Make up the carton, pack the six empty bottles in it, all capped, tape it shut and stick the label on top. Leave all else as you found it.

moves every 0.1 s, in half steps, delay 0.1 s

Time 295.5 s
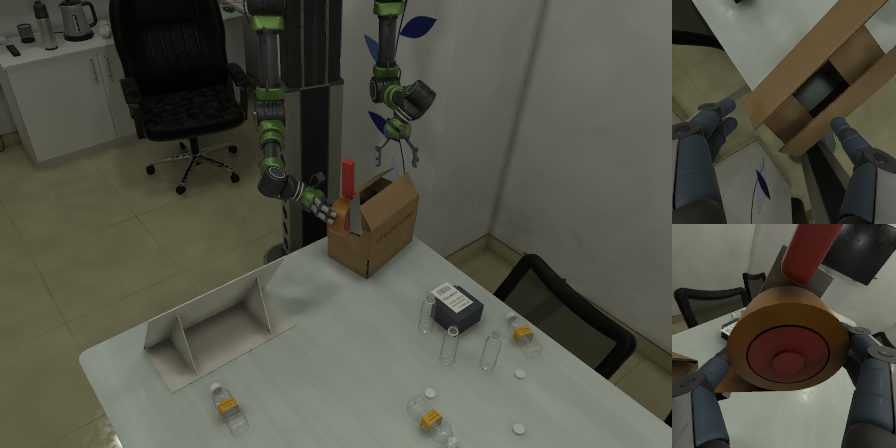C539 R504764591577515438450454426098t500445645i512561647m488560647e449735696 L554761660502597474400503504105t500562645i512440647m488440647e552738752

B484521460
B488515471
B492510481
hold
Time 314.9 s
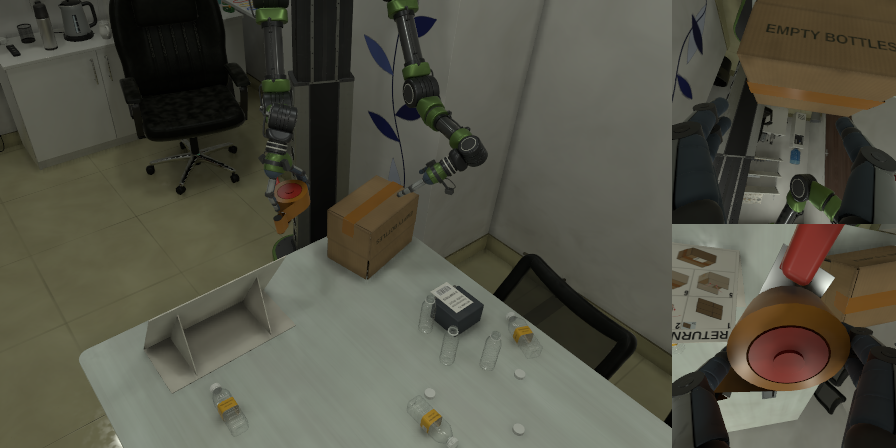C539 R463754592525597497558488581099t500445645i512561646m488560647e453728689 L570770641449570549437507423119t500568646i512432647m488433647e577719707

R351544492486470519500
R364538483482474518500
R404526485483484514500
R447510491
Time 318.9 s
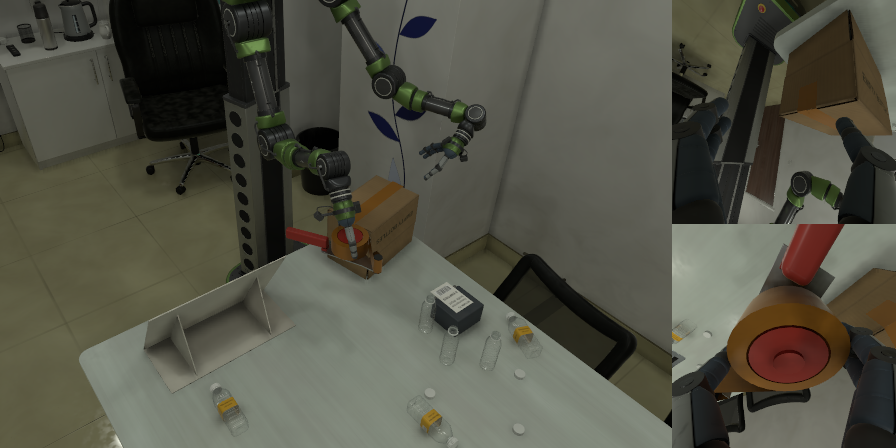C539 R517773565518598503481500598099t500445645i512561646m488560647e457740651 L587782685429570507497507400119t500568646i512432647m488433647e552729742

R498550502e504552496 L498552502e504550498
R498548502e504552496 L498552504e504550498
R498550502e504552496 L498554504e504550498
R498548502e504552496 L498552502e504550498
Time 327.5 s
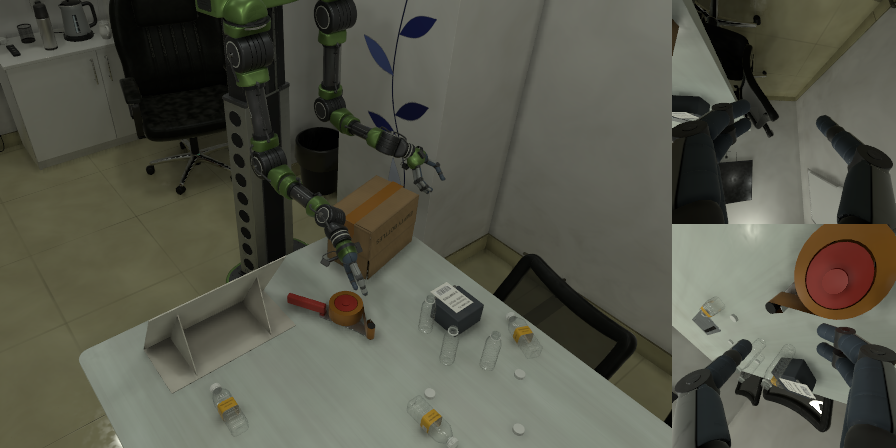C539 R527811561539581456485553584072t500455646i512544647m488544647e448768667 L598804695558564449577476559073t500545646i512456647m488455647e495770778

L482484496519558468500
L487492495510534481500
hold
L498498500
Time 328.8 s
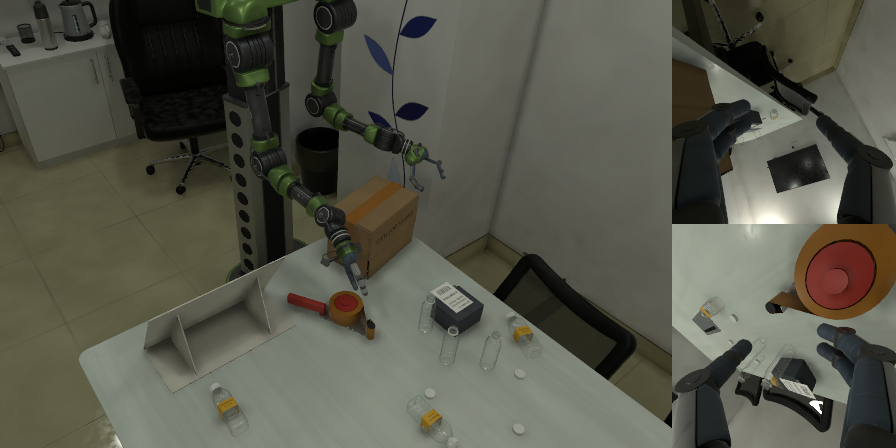C539 R527812561539581456485553584072t500455646i512544647m488544647e448768667 L595802691547557433587456522073t500545646i512456647m488455647e489769782

L472500481496548480500
L464500483494550478500
L459498488494548478500
L457498492492546479500
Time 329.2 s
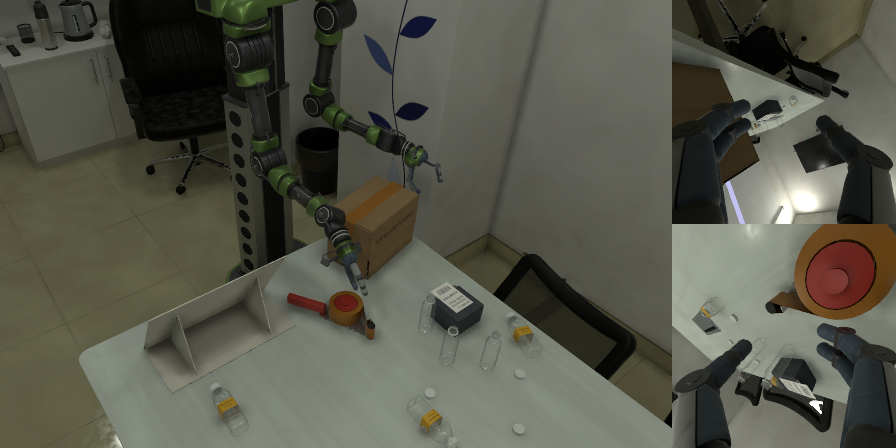C539 R527811561539581456485553584072t500455646i512544647m488544647e448768667 L590802688535552422585447503073t500545646i512456647m488455647e487768781

L457498496492540481500
L462498500493532485500
L470498501495524488500
L480498502
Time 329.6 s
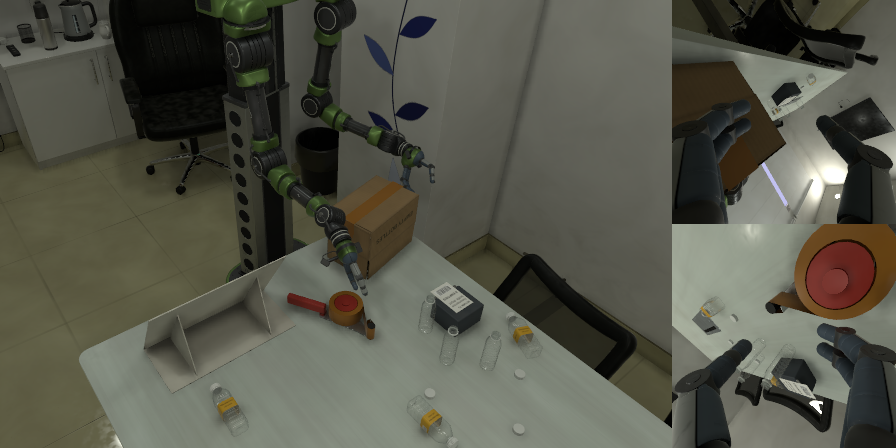C539 R527811561539581456485553584072t500455646i512544647m488544647e448768667 L584802687522546414578439487073t500545646i512456647m488455647e485768780

hold
hold
L498498502500502500500
hold
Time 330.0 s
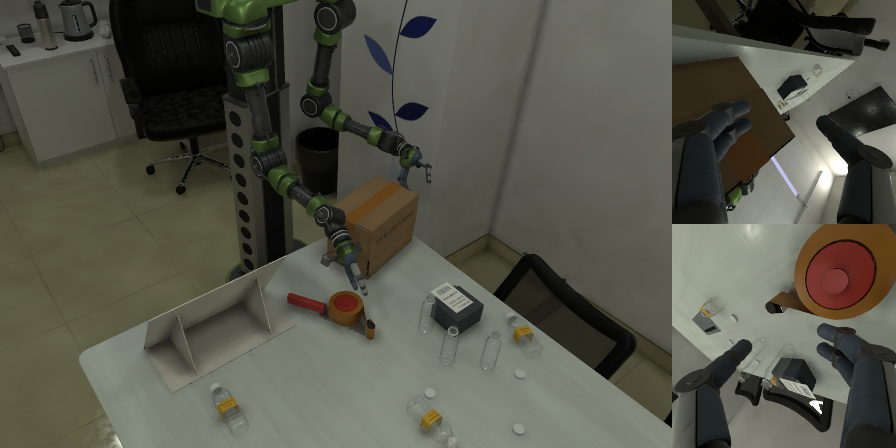C539 R527811561539581456485553584072t500455646i512544647m488544647e448768667 L582802687519545413576437485073t500545646i512456647m488455647e485768780

hold
L476508498499524486500
L455520496497546470500
L440532500501562446500
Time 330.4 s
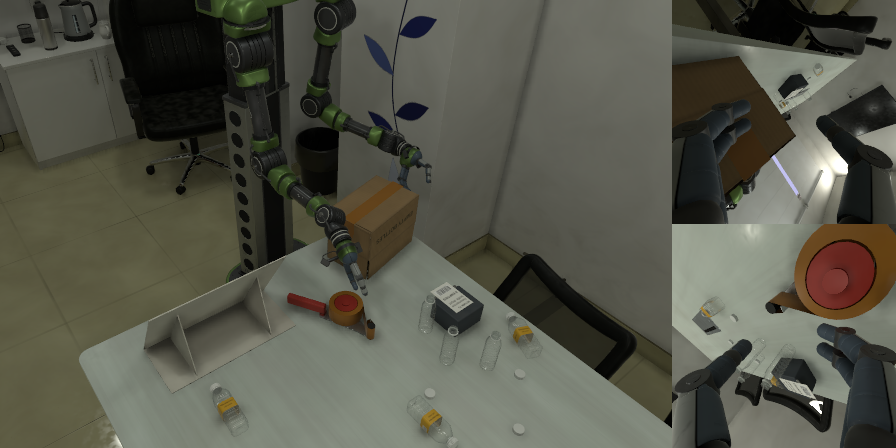C539 R527811561539581456485553584072t500455646i512544647m488544647e448768667 L580803687516544412573435480073t500545646i512456647m488455647e485768779

L440536502502564432500
L454528504503546443500
L474516504501526466500
hold
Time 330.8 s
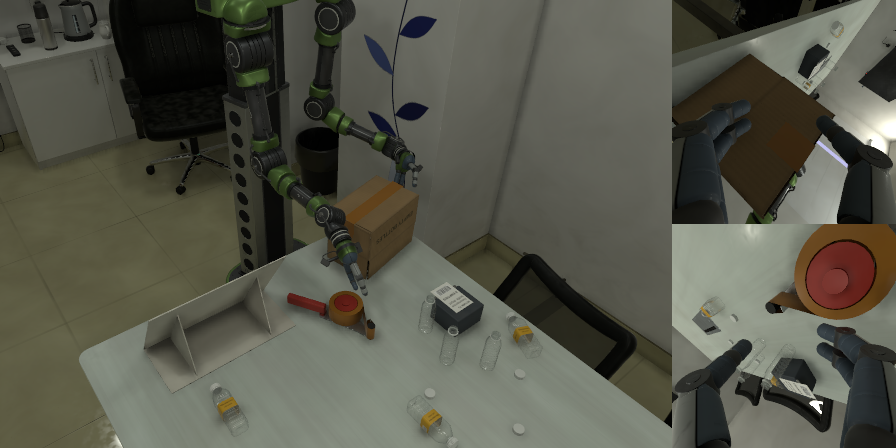C539 R527812561539581456485553584072t500455646i512544647m488544647e448768667 L571808687501543410538416461073t500545646i512456647m488455647e489769776

L496500502
hold
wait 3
L500498500
hold
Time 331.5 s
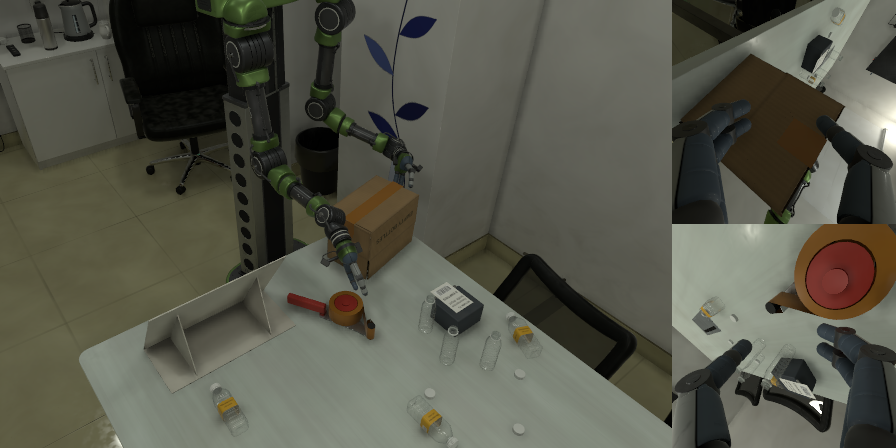C539 R527811561539581456485553584072t500455646i512544647m488544647e448768667 L571808687501543410536416460073t500545646i512456647m488455647e489769776

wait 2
R498500502498498498500
R498504504493494495500
R495510509489486491500
R493514515485480487500
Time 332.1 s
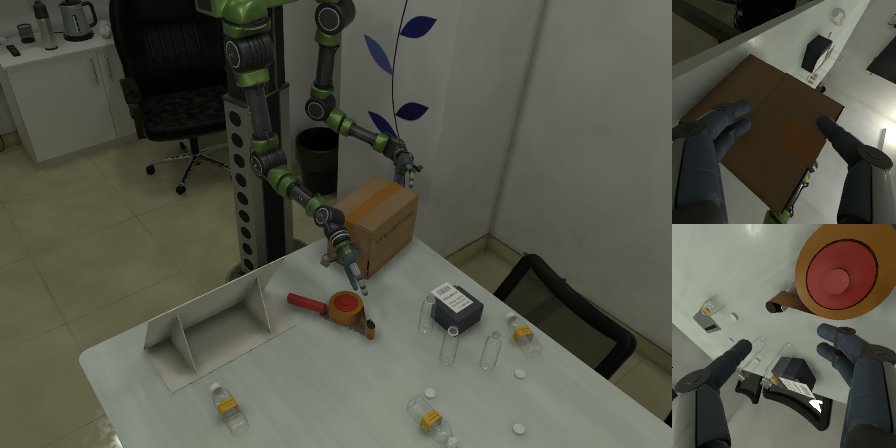C539 R527812561543578455483556581072t500455646i512544647m488544647e447768668 L571808687501543410536416460073t500545646i512456647m488455647e489769776

R490514523480476484500
R489514531476472478500
R486512541474470474500
R483508552473468472500
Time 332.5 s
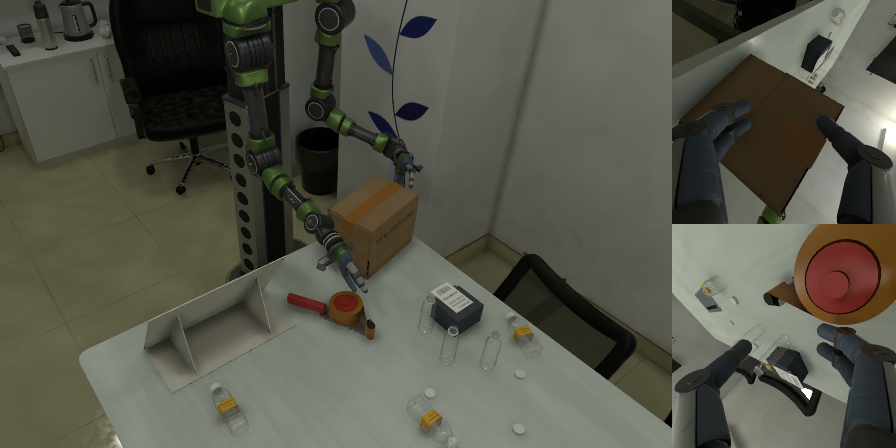C539 R526814565556569454478566572072t500455646i512544647m488544647e442770673 L571808687501543410536416460073t500545646i512456647m488455647e489769776

R477502560473470472500
R474498565473470472500
R474496567473474472500
R476492563478478476500
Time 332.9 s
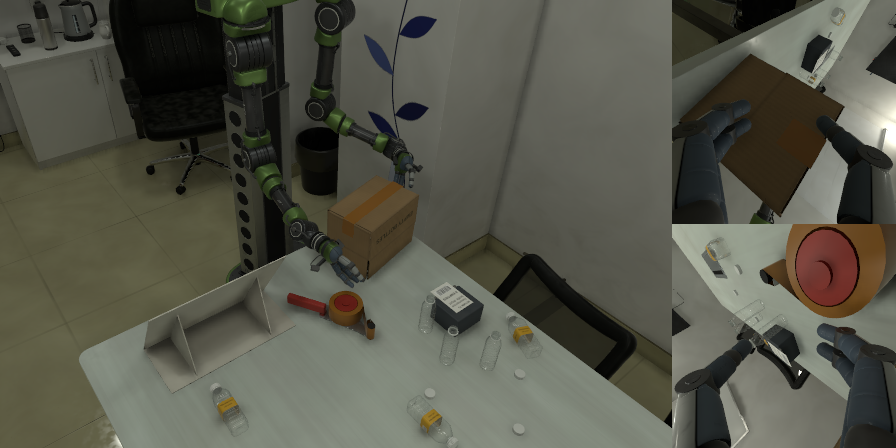C539 R522814576575550456479580556072t500455646i512544647m488544647e437770680 L571808687501543410536416460073t500545646i512456647m488455647e489769776

R479492556482482480500 L498500500
R484492542487486485500
R490496527
R495496513495496494500
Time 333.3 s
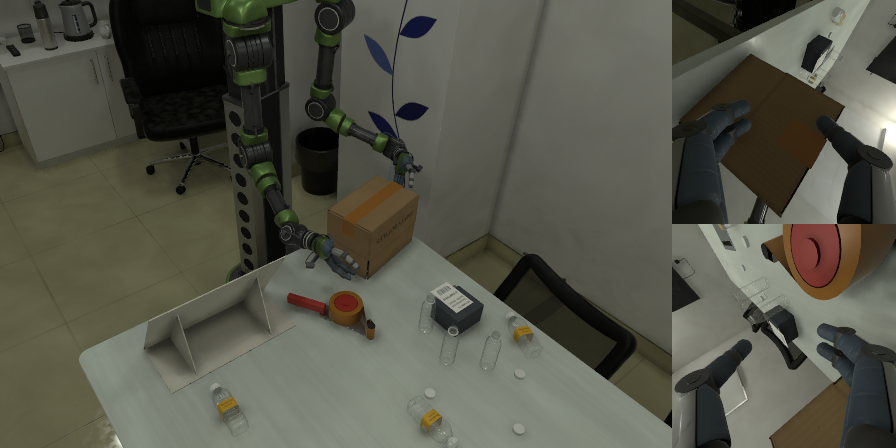C539 R520813582581541458482586548072t500455646i512544647m488544647e435770684 L571808686501543410536416460073t500545646i512456647m488455647e490769776

hold
R498498502
hold
hold
R482494526495480494500
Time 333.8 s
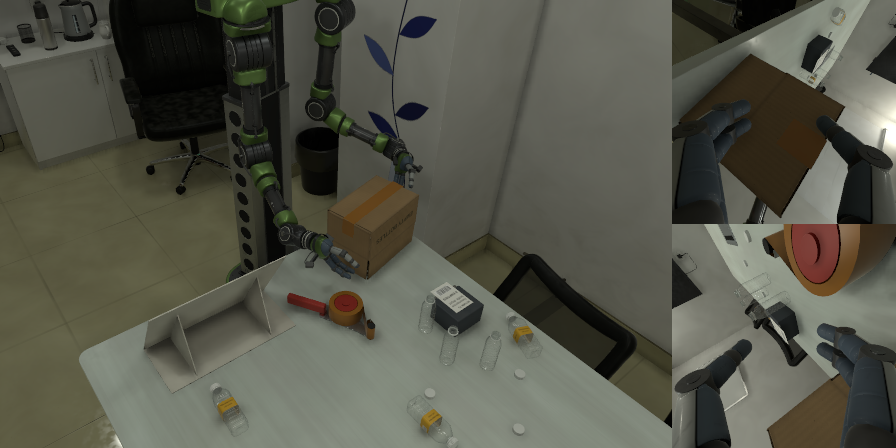C539 R520813583582540458483586548072t500455646i512544647m488544647e434770684 L571808686501543410536416460073t500545646i512456647m488455647e490769776

R467490551493458489500
R451488573493436491500
R441486578498422498500
R431480577503412510500
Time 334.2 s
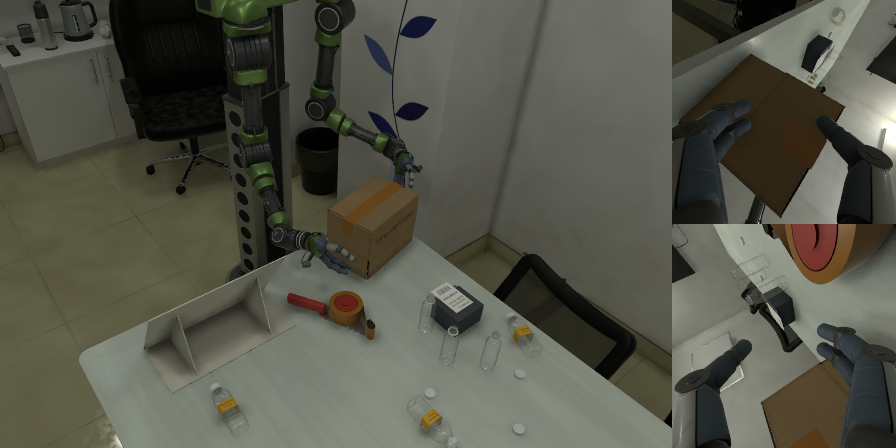C539 R514811592592534481475589538072t500455646i512544647m488544647e435770684 L571808686501543410536416460073t500545646i512456647m488455647e489769776

R424478571506412520500
R438482550506434520500
R461490530505462514500
hold
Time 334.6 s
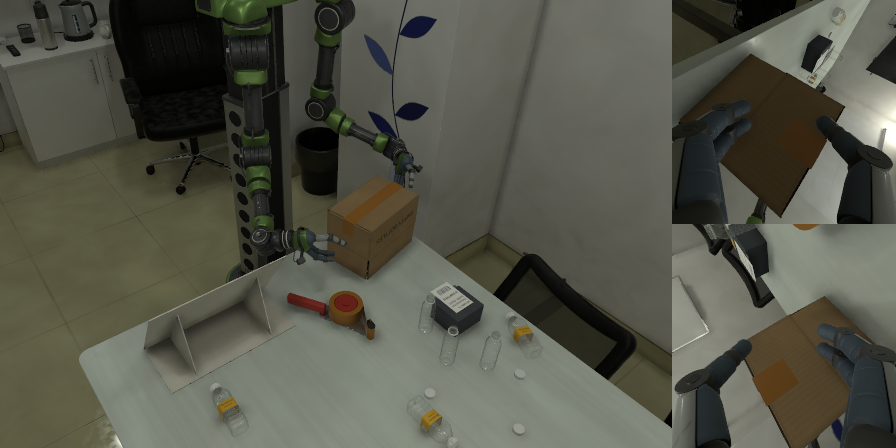C539 R504808602589542517454585527072t500455646i512544647m488544647e436770678 L571808686501543410536416460073t500545646i512456647m488455647e490769776

hold
hold
R500498500
hold
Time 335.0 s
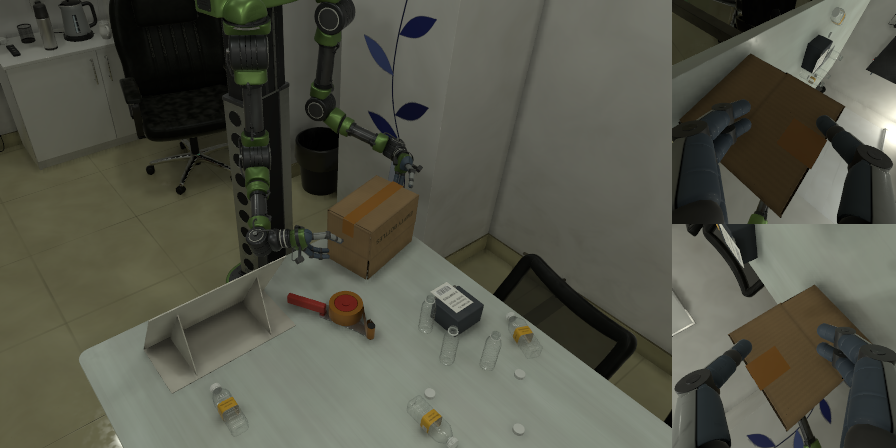C539 R504808603588543520453584526072t500455646i512544647m488544647e436770677 L571808686501543410536416460073t500545646i512456647m488455647e489769776

hold
R500500500
R500500500
hold
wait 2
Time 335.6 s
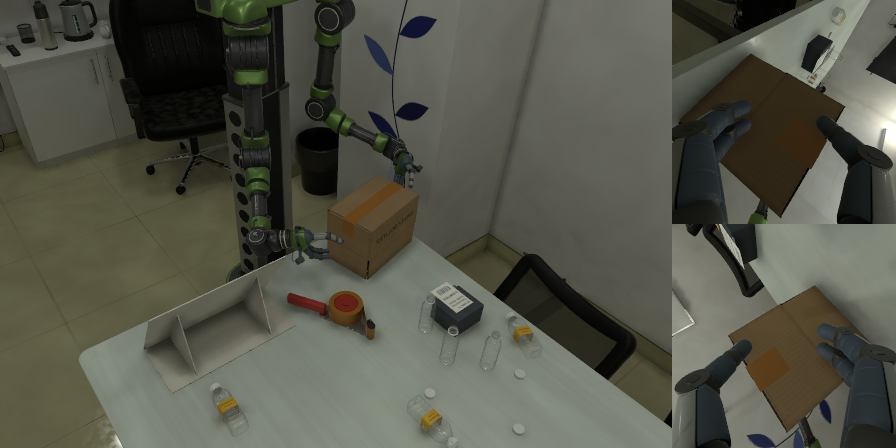C539 R504808603588543520453584526072t500455646i512544647m488544647e436770677 L571808686501543410536416460073t500545646i512456647m488455647e489769776

R523498528500500498500 L492498481500502500500
R543498550 L484498461500504500500
R552498563 L475498452
R543498556 L472500456
R530498541 L475500466
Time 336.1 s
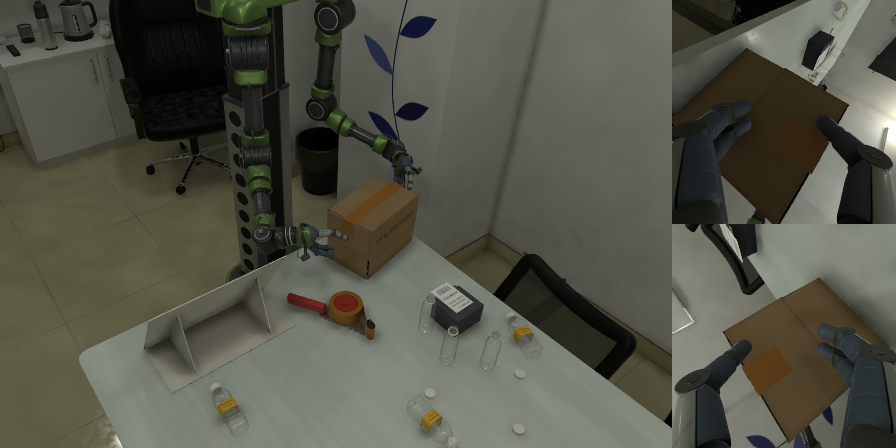C539 R511808610588543520453585526072t500455646i512544647m488544647e435770683 L568808680499543410535416460073t500545646i512456647m488455647e491769776

R521498528 L477500474
R514498521 L482498482
R509498515 L487498487
R505498512500500498500 L491498493
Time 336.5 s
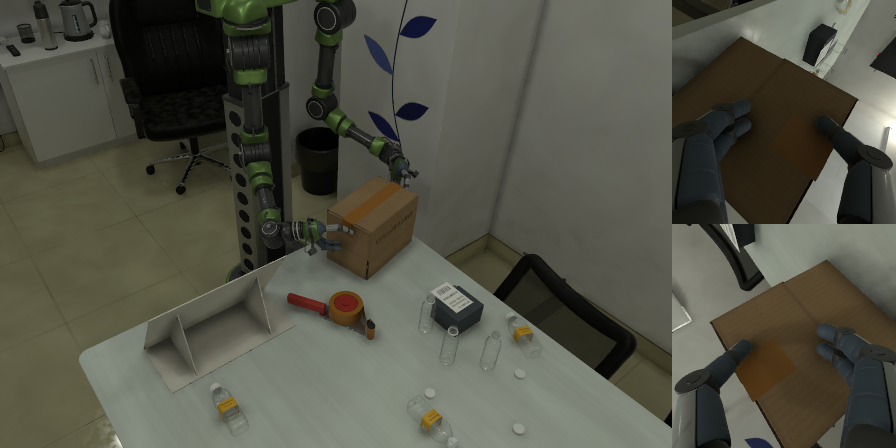C539 R514808613589542519454585527072t500455645i512544647m488544647e435770686 L565808677499543410536416460073t500545646i512456647m488455647e491769777

R505500512 Lm500501500
Lt500501500
Rt500498500 Lm500502500
Rm500499501
hold
R505496512502498502500t500497500m500498501 L491494493500502502500
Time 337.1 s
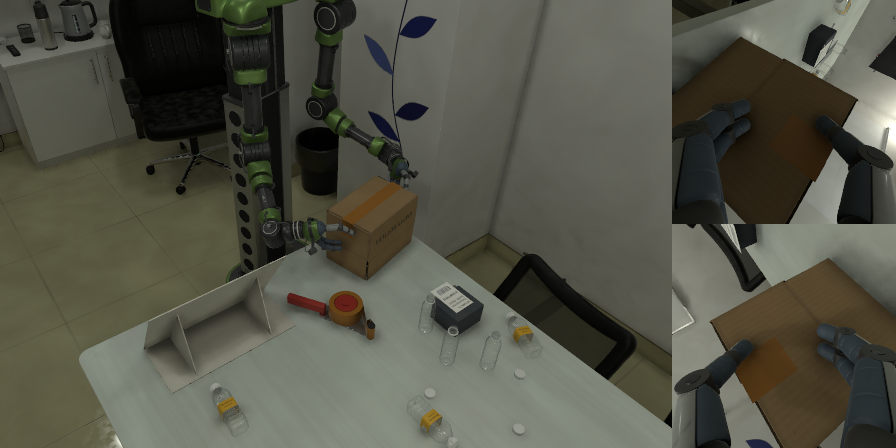C539 R514808614589542518454585527072t500456645i512544647m488545646e434770686 L565808676500543410535415460073t500545645i512456647m488455646e491769777

R505488514504498504500 L491486493503502506500m500503500
R507476513509498509500 L489476493507502511500
R507468511515498515500t500497501 L489466493512502517500t500502500
R507464511520498520500 L489464493516502525500
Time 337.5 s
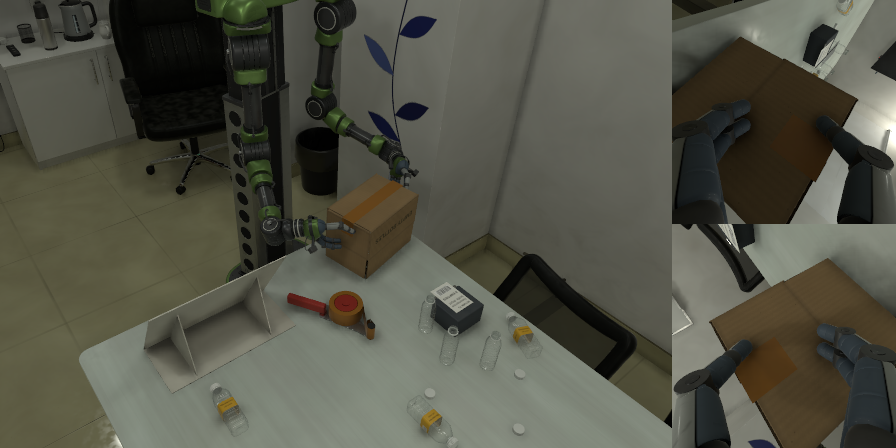C539 R514805614587545520451582530072t500455645i512544647m488545646e434770687 L565805677498546411539419457073t500545645i512456647m488455646e490769778

R507466511522498524500m500498501 L491464491521502528500t500501500
R507472511525498528500t500497500 L493468491523500530500m500503501
R509476511527498530500 L493472491525500530500
R509480511527498532500t500497500 L493476491525500532500
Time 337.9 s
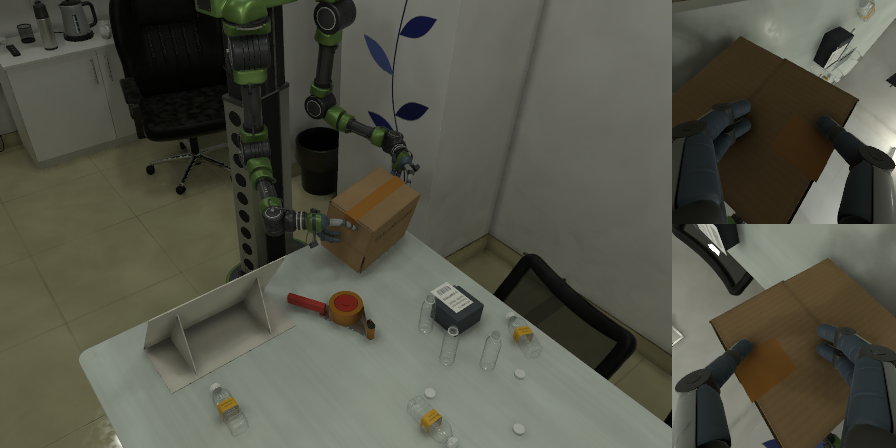C539 R514800613579555527439569539072t500455646i512544647m488544646e434770687 L565801677490556417551431448073t500546645i512456647m488455646e490769778

R509482511527498534500t500497500 L493480491525500534500
R507486511529498533500 L491484491525500536500
R507490511529498535500 L491490491528500538500
R509496511531498535500 L493494491528500538500
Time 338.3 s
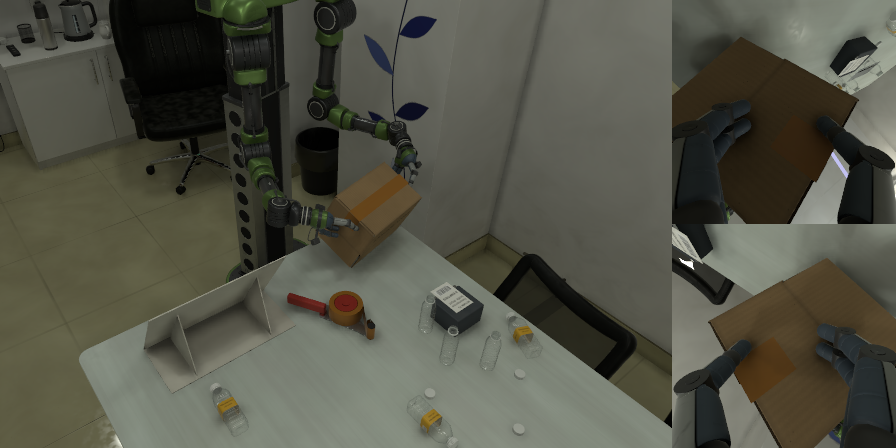C539 R514798613566565537427547549073t500454645i512544647m488543647e435770684 L565798677478565428563453438073t500546645i512456647m488455646e493770776

R509502511532498537500m500500501 L493500491528500540500m500504501
R509508511532498537500 L493504491530500539500t500500501
R509512511532498537500 L493510491530500539500
R509518511532498537500m500501501 L493516493530500539500
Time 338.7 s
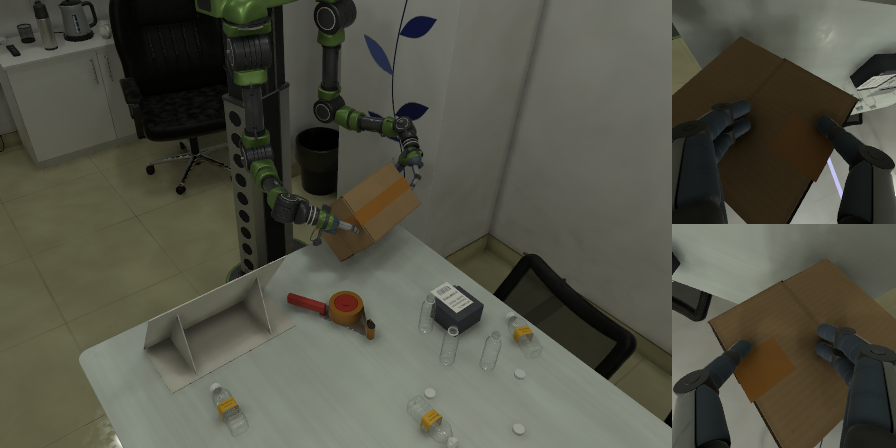C539 R514799613554569547420526554073t500454645i512544647m488543647e438770677 L565799677466570437570474433073t500545645i512456647m488455646e500770771

R509522511532498537500t500499501 L491522493530500539500t500501501
R509528513530498537500 L491526493530500539500m500504501
R509532513530498537500 L491532491530500537500
R509538513529498535500m500502500 L491536491528500538500m500504501
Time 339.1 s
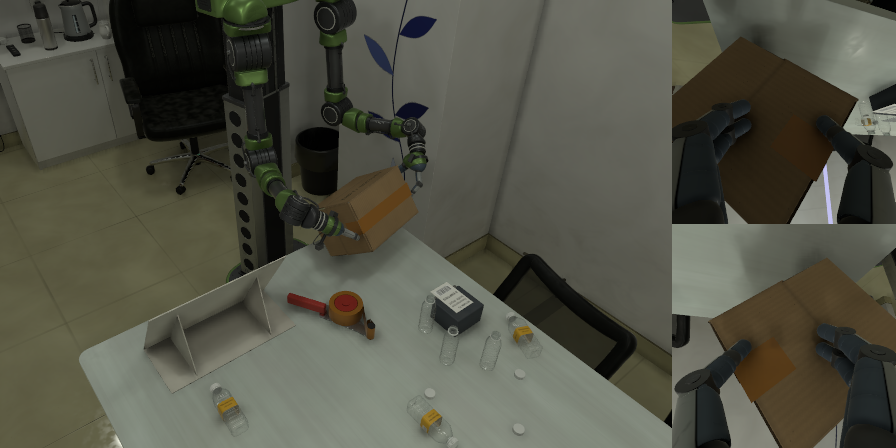C539 R514803613540571559417500556072t500454646i512544647m488543647e442769669 L565803677452571449572500431073t500545646i512456647m488455647e508770766

R509542513529498535500 L491540491528500538500
R507544513529498535500t500499500 L491542491528500538500
R507546513529496533500 L489544491527500536500
R507548513529496533500m500502501 L489546491525500534500m500505501
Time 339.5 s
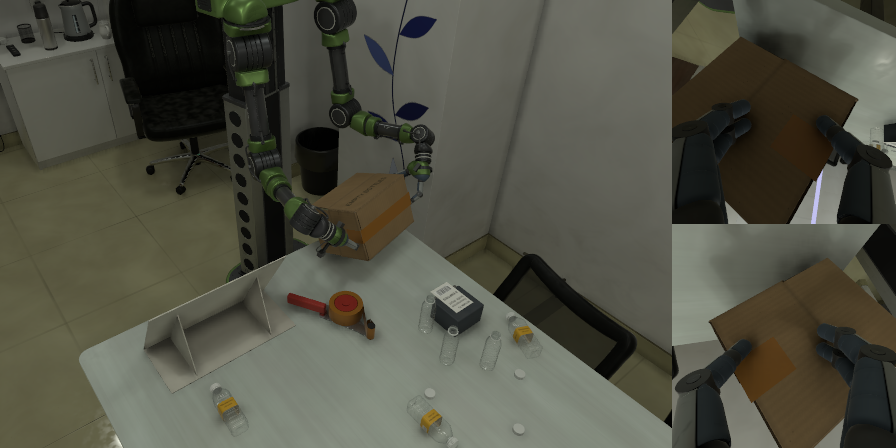C539 R514810613525566571420473553072t500454646i512544647m488544646e446767661 L565810677436567461570528434073t500545646i512456647m488455647e516769760

R507550513527498532500 L489548491525500532500t500501500
R507550515525498530500 L489548491523500532500
R507550515525498528500 L491548491523500530500t500500499
R507544515520498522500 L489544491518498524500
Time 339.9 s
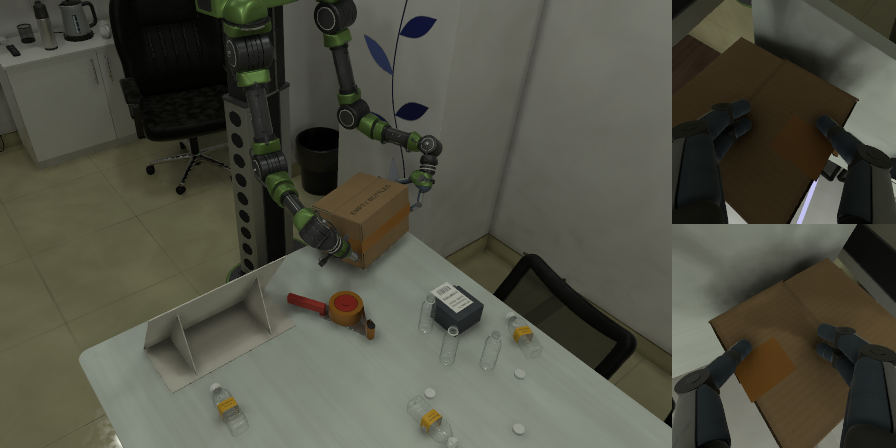C539 R514817613515560578425455549072t500455646i512544647m488544647e451764653 L565817677427561469564545438073t500546646i512456647m488456647e524766755

R505536516513498515500m500502501 L489536491m500505500
R506528518 L489526493505498508500
R504520518t500499500 L489518493
R504512518m500503500 L489512493
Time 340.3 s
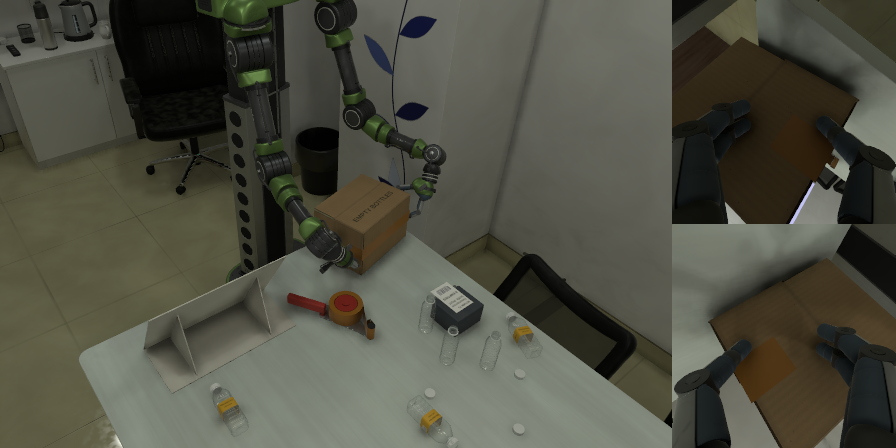C539 R514823613511557581428448546072t500455645i512544647m488544647e454763650 L565822677423557472561553440073t500546645i512456647m488455647e527765752

Lt500500501
R505504516
hold
hold
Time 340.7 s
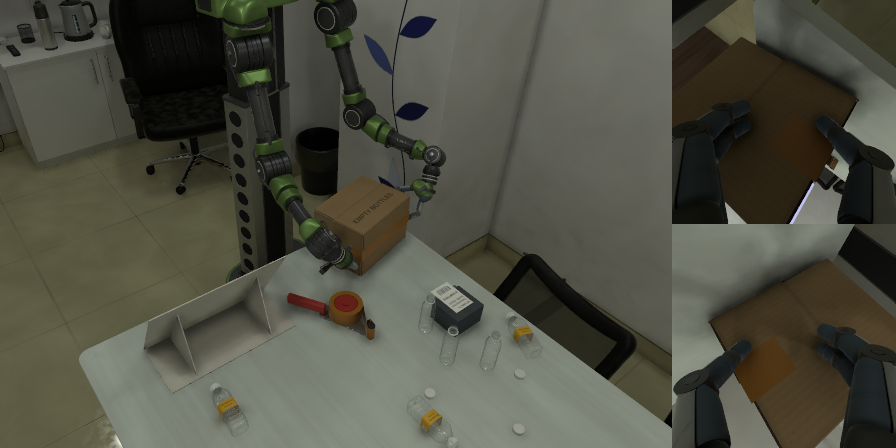C539 R515823613511557581428448546072t500455645i512544647m488544646e454763650 L565823677423557472561552440073t500546645i512456647m488455647e528765752

hold
R499498508m500503501 L494498501m500506500
R492498501 L501498510
R485498491497498492500 L508498519495498494500
R478498482491498485500 L517498527489500487500
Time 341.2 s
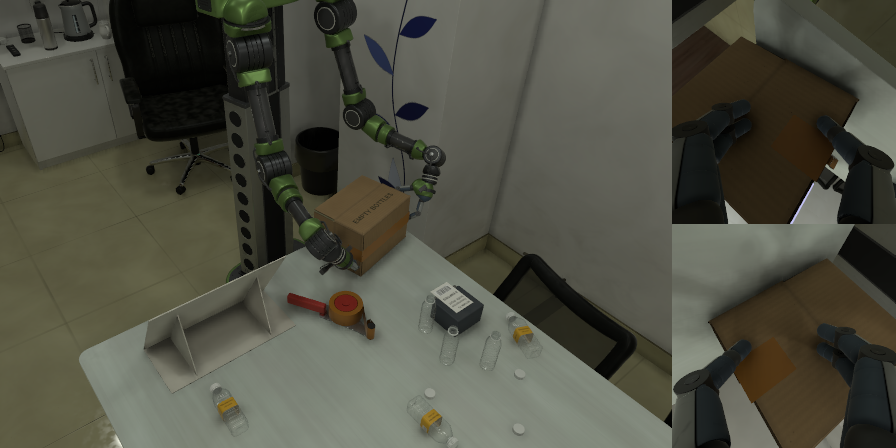C539 R514823613511557582428448546074t500454645i512544647m488546647e454763649 L565823677423557471561552441072t500546646i512456647m488459647e527765753

R478498480477500468500t500501500m500499500 L517498529475500470500m500498500
R481496486466502453500m500498499 L510496523464500453500m500496500
R486496495454502440500 L503496516452500440500
R488496501448502433500 L497496510446498433500m500497500
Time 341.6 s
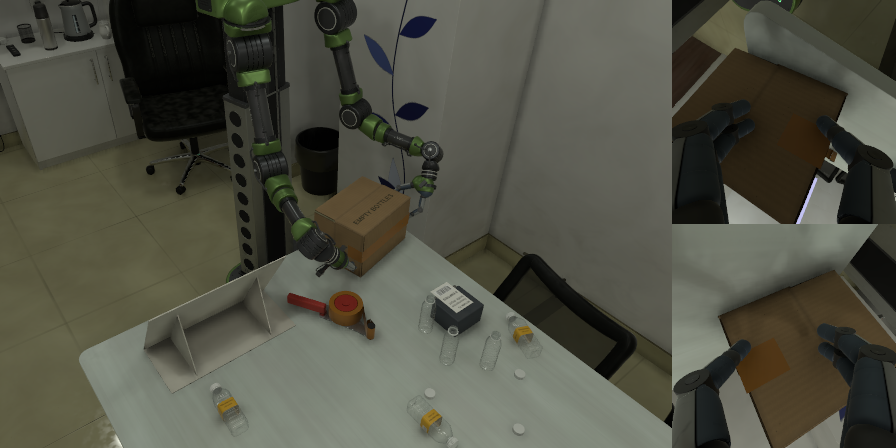C539 R511823610522564574420468551073t500454645i512544647m488545647e447766657 L568823681434565463568532434072t500546646i512456647m488458647e518768760

R492496505443502429500 L495496509443498429500
R494498505443502427500 L495498507441498427500
R496498504443502425500 L494500505441500427500
R494500503443502425500 L494502505441500427500
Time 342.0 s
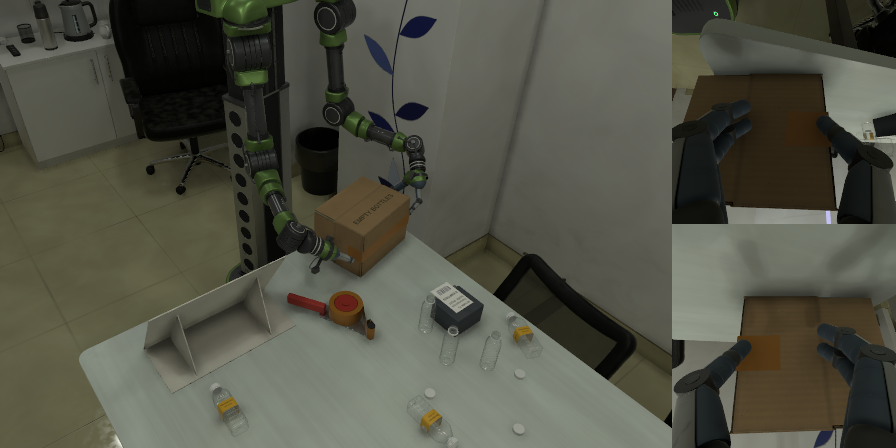C539 R511823610549570552418517554073t500454645i512544647m488544646e439770671 L567823681461570441571483432072t500546646i512456647m488456647e502770770

R494502505443502425500 L497502506443498427500
R494502505443502427500 L497504506443498427500
R499502506445502429500 L496502502443498429500
R501500506450502434500 L496502498448498435500
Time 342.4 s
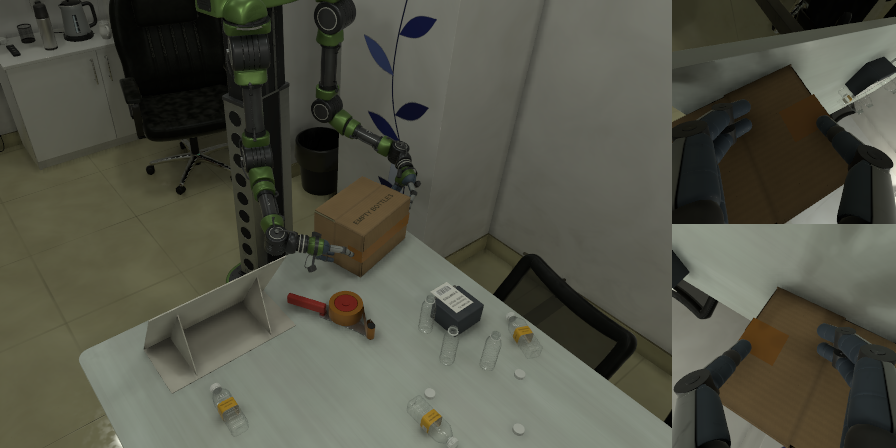C539 R511823610578555529438568539073t500454645i512544647m488544646e437770677 L567823681489556418551432447073t500546646i512456647m488456647e495770774

R502500504464502453500 L498498498462496453500
R500498502479502474500
hold
L500498502
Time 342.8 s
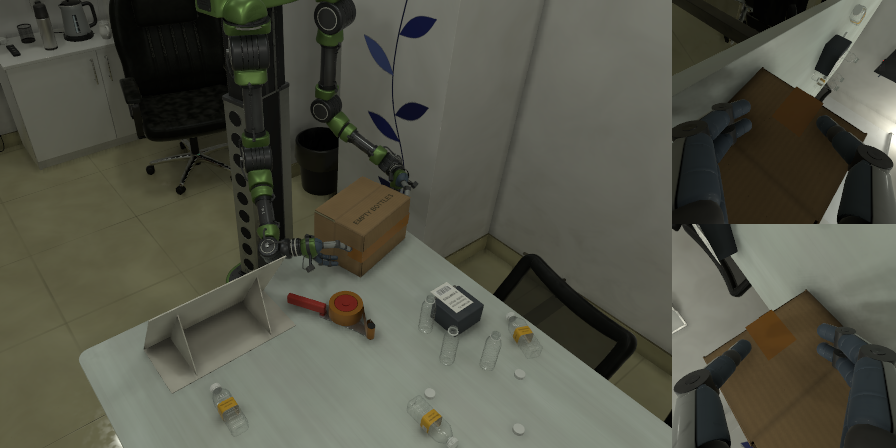C539 R511823610588542521454584527073t500454645i512544647m488544646e437770676 L567823680500543410537416460073t500546646i512456647m488456647e495770774

hold
hold
hold
hold
R500500502
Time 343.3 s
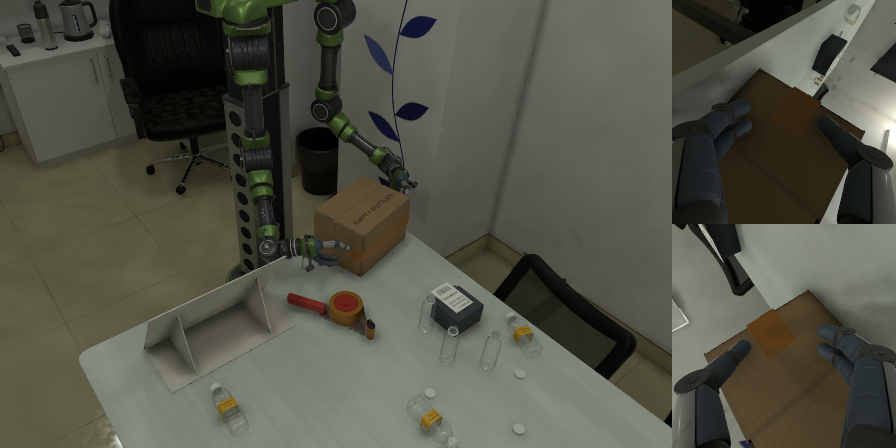C539 R511823611589541521454585527073t500454645i512544647m488544646e437770676 L567823681500542409536416461073t500546646i512456647m488456647e496770774

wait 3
R505498510 L493498495
R510498517500500498500 L487500487
R514498523 L482500482
R514498523 L482500482
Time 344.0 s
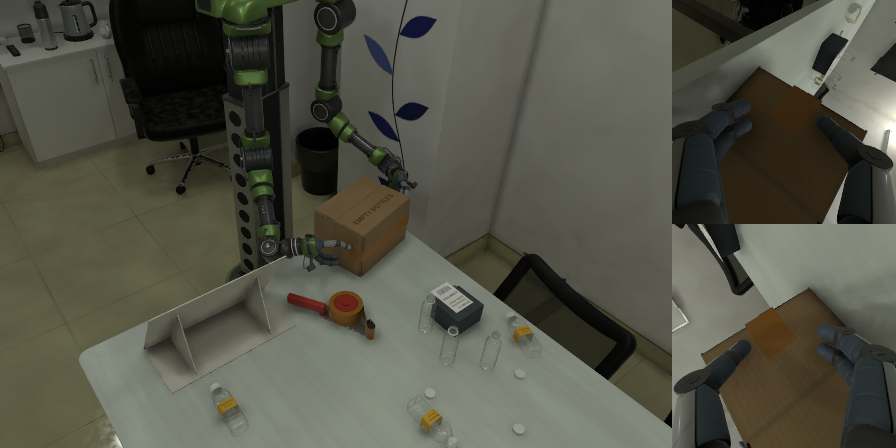C539 R513823612589541521455585527073t500454645i512544647m488544646e437770677 L566823679500542409536416461073t500546646i512456647m488456647e495770774

R512498519 L485498485
R509500515 L487498487
R507500511
Rm500498501
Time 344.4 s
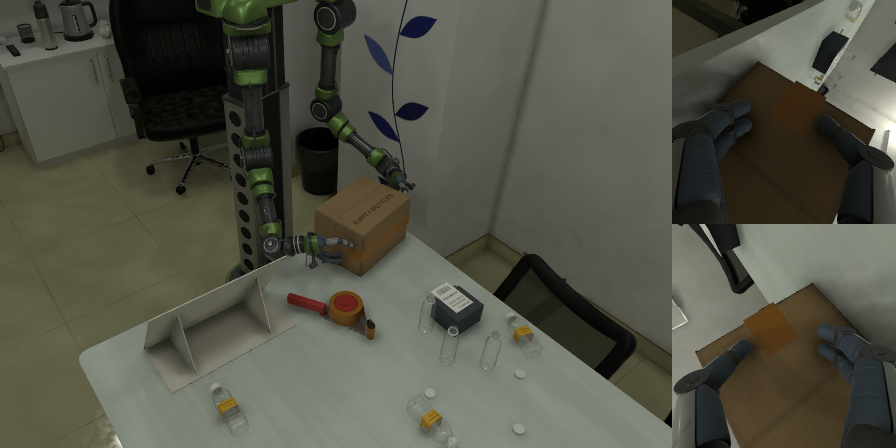C539 R514823614589541520454585526073t500455645i512544647m488546646e437770678 L565823677501542409537415461073t500546646i512456647m488456646e495770775

Lt500499500
hold
Rm500496502 Lt500499500
hold
R505498514502498500500 L491496493500502502500t500498500
R507490513504498504500m500495502 L491488493502502504500
R507480513507498509500 L489478493507502511500m500501501
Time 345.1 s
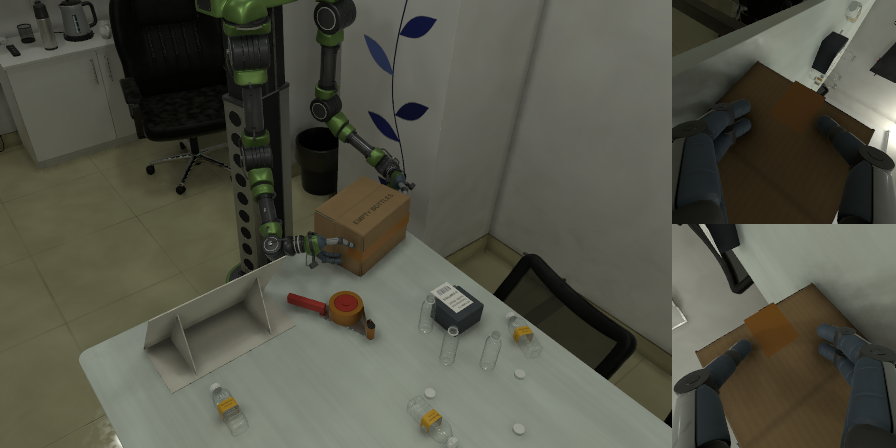C539 R514822614588543521453584526073t500455645i512544647m488547647e437770679 L565822677501543410537416461073t500545645i512456647m488454646e495770775

R507472513514498517500m500494501 L489472493514502517500
R507470513518498522500 L491470491518502524500t500500501
R507474513523500526500m500493501 L491474491521502528500m500503501
R507478511525500528500t500498501m500493500 L493478491523502530500t500501501m500504501
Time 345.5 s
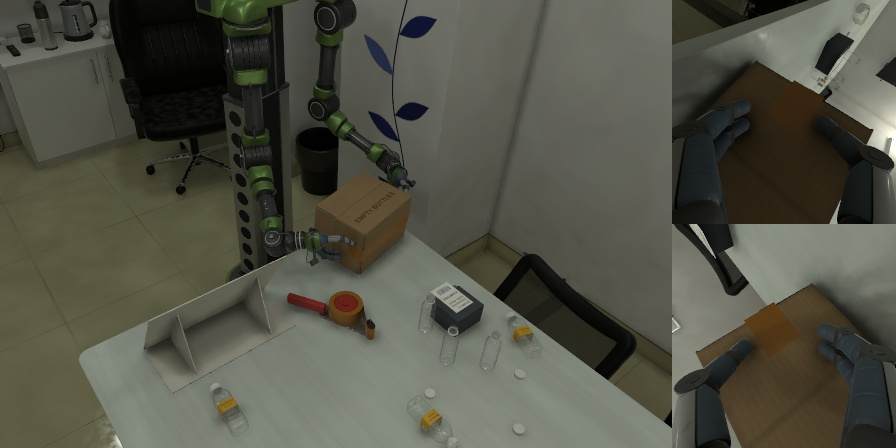C539 R514818614584549524445578531073t500456645i512544647m488547647e436770682 L564818677497549413544422455072t500544645i512456647m488454647e492769777

R507482511525498530500m500492500 L493480491525502532500
R509484511527498530500 L493482491525502534500
R509486511527498532500m500492500 L493484491525502534500m500504500
R509490513529498533500 L493486491525502536500t500501500
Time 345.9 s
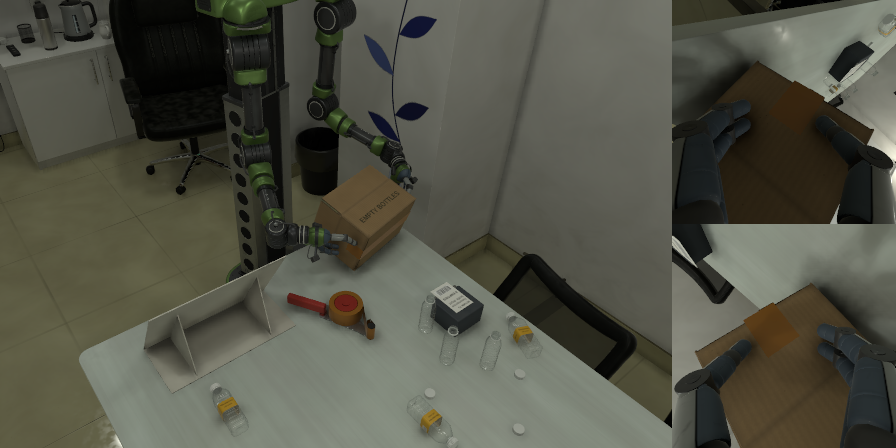C539 R514815614573560532432561542074t500454646i512544647m488545647e436770682 L565816677486560421558440445073t500545646i512456647m488455647e492770777

R509492511529498535500 L493490489527502536500m500504500
R507496511529498535500m500493500 L493494491528502538500m500504500
R507500511530498537500t500503500i500497500m500495500 L493496489530502537500
R509502513530498537500t500509500i500494500m500493500 L493500491530502537500t500500501
